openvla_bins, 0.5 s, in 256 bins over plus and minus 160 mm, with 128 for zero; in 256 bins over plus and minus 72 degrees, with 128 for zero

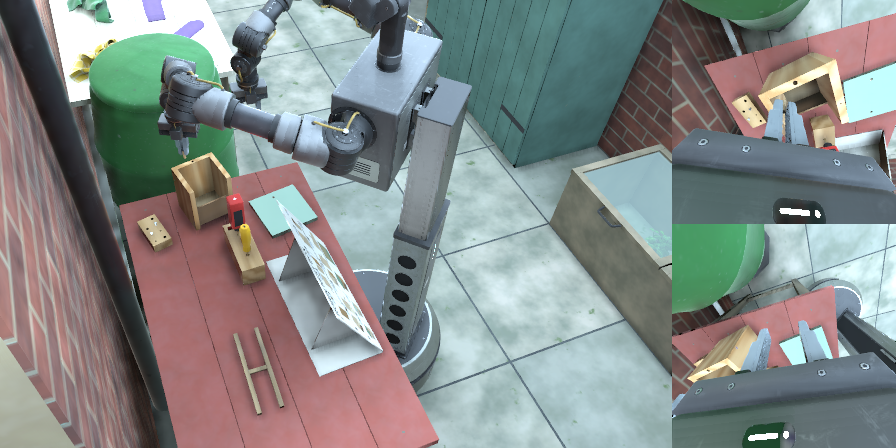R -276 -351 2071, -3 66 75, 95 -21 22, 40. L -463 -225 1952, -4 66 75, 100 9 -2, 6. Base. Camera 1576, 4 -66 -75

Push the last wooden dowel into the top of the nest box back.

128 128 128 128 128 128 92 137 121 136 128 131 131 0 128 128 128
